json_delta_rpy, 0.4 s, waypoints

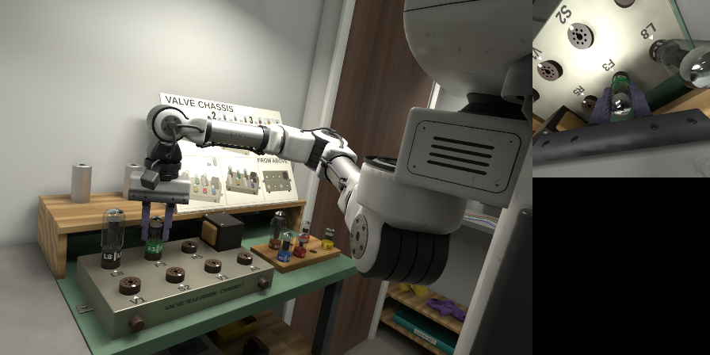R 673 66 101, 0 0 -100, 60 80 0, 29. Base. Camera 142 474 385, 56 -80 -20, -79 -59 16

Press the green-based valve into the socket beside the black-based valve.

{"arm": {"position": {"x": 0.0, "y": 0.1, "z": 3.0}, "grip": 0.39}}
